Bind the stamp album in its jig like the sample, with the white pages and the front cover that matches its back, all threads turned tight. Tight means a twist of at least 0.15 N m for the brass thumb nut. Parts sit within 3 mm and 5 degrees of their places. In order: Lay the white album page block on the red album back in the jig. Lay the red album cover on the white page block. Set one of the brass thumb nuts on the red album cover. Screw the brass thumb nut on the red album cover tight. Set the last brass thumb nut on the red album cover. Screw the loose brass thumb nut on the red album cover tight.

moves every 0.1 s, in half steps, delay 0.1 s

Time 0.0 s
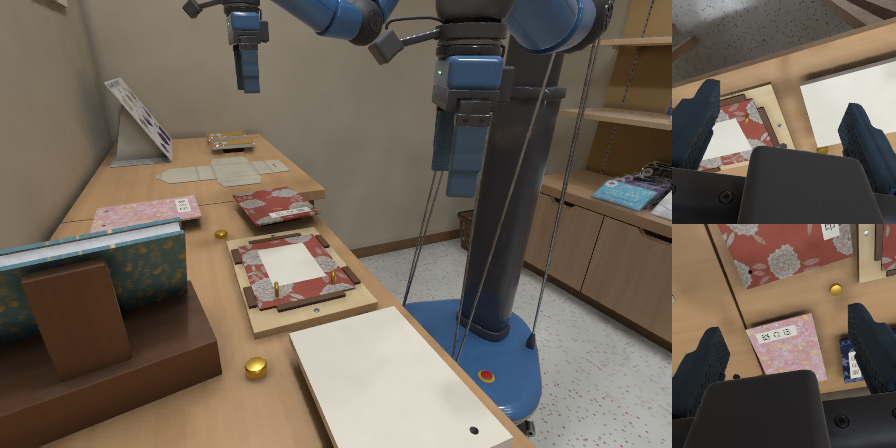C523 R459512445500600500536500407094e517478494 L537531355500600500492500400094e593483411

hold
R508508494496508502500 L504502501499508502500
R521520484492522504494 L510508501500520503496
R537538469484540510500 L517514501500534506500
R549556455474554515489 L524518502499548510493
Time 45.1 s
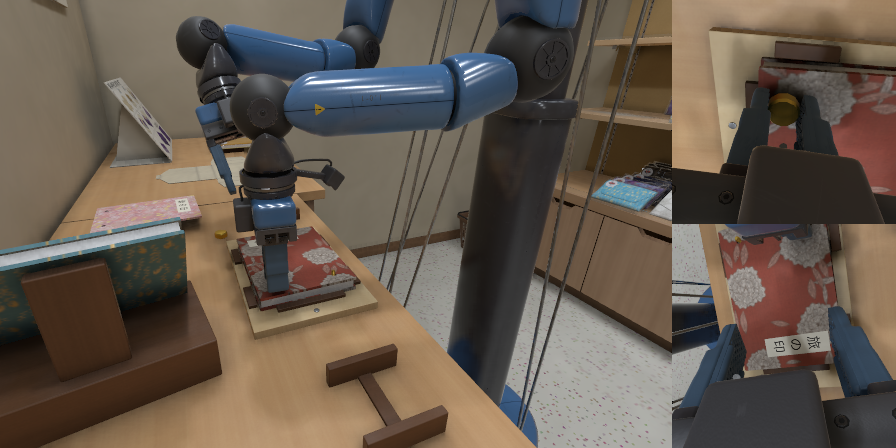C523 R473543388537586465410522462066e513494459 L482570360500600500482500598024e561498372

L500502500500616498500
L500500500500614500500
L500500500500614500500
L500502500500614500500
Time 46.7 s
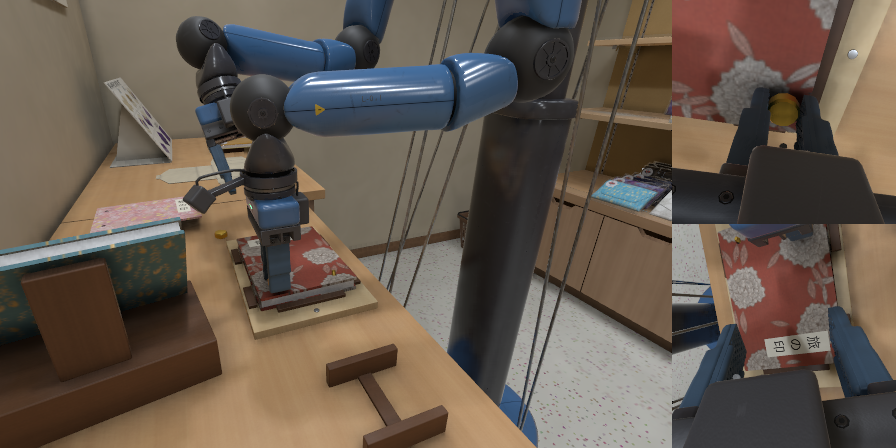C523 R473543388537586465410522462066e513494459 L483570360500600500540500408030e561498372

L500500500500402500500
L500500500500390500500
L500500500500384500500
L500500500500384500500
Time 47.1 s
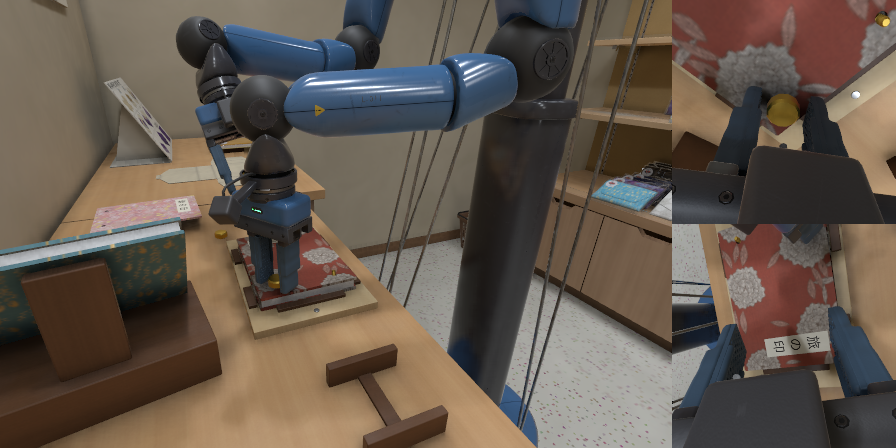C523 R473543388537586465410522462066e513494459 L483570360500600500589500455035e561498372

L500500500500384500500
L500498500500384500500
L500498500500384500500
L500500500500384500500
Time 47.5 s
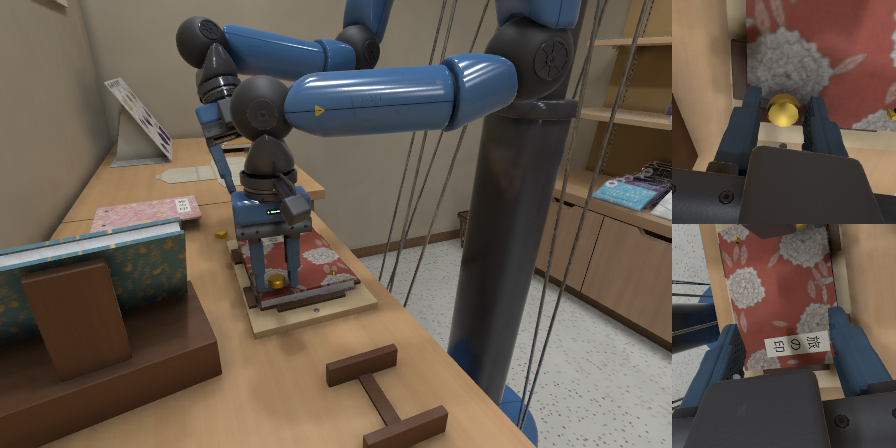C523 R473543388537586465410522462066e513494459 L483570360500600500591500541035e561498372

L500500500500384500500
L500500500500384500500
L500500500500384500500
L500500500500384500500
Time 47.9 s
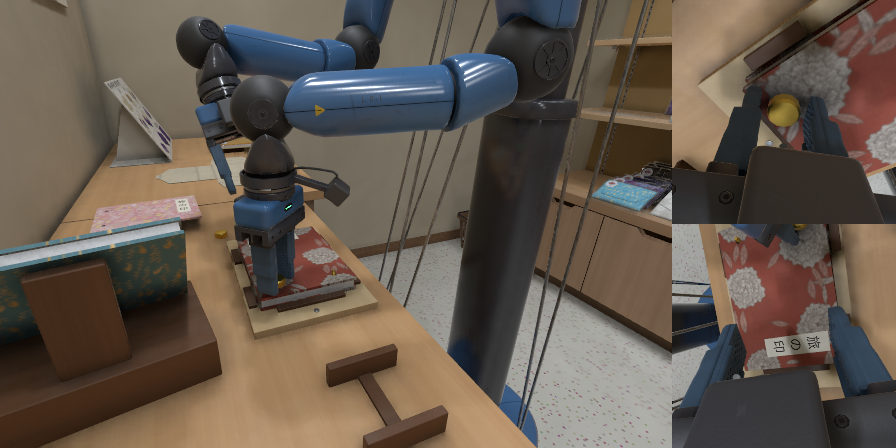C523 R473543388537586465410522462066e513494459 L483570360500600500526500596035e561498372

L500498500500384500500
L500498500500384500500
L500500500500384500500
L500500500500384500500
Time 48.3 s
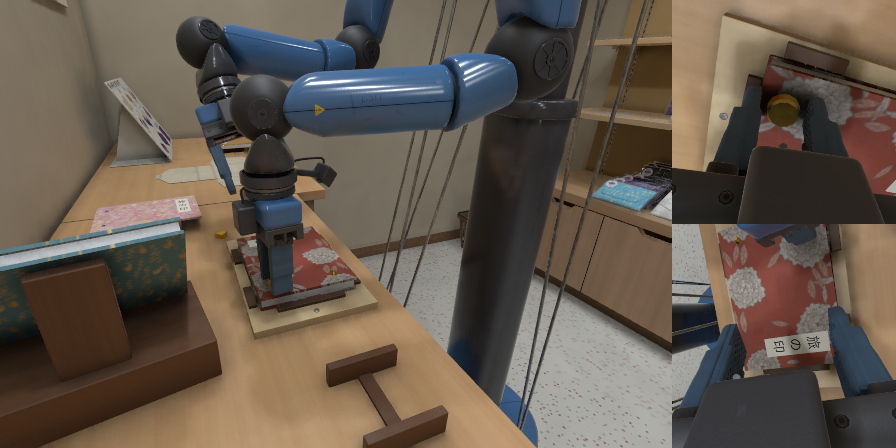C523 R473543388537586465410522462066e513494459 L483570360500600500442500582035e561498372

L502500500500384500500
L502500502500384500500
L500500502500384500500
L500498500500384500500
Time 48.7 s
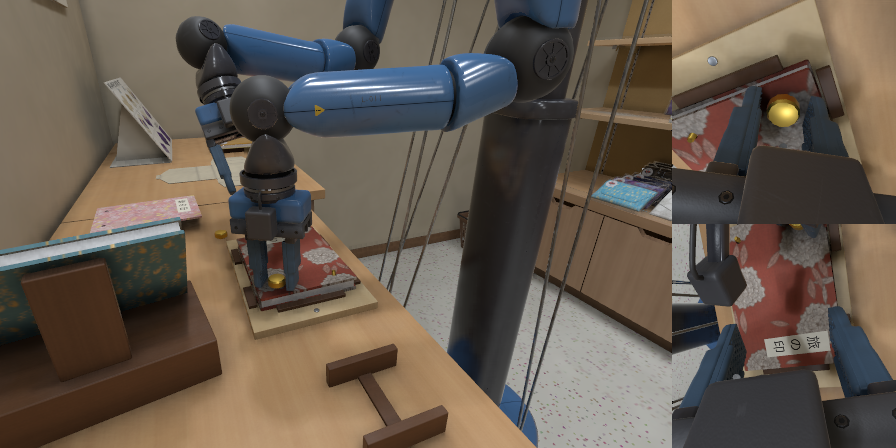C523 R473543388537586465410522462066e513494459 L483570360500600500400500507035e561498372

L500498500500382500500
L500500500500382500500
L500500500500384500500
L500500500500390500475
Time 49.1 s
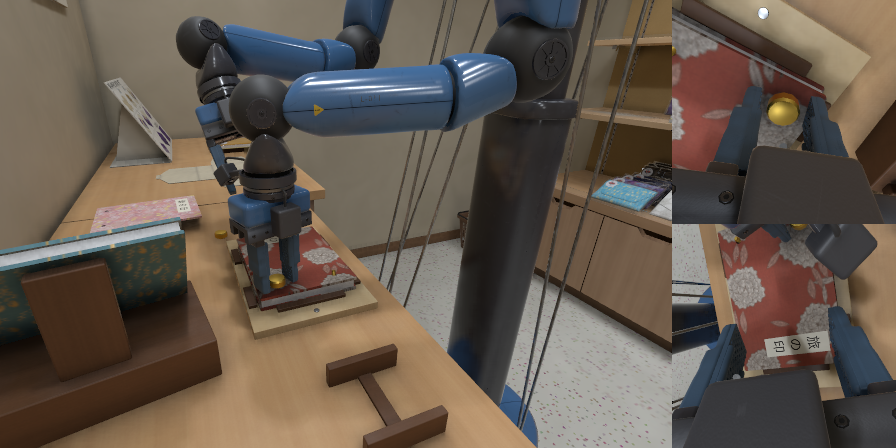C523 R473543388537586465410522462066e513494459 L483570360500600500432500426035e560498372

L500500500500416500500
L500500500500446500500
L500500500498474500500
hold
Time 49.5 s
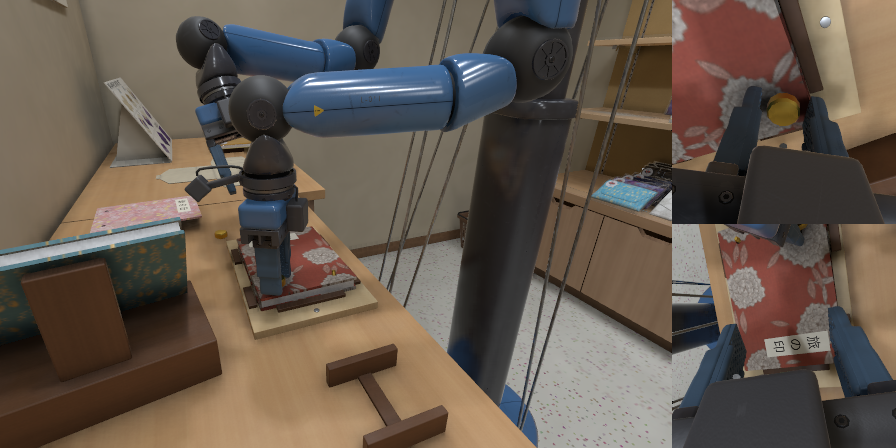C523 R473543388537586465410522462066e513494459 L482570360500600500490500401034e560498372

L502498500500500500500
hold
hold
hold
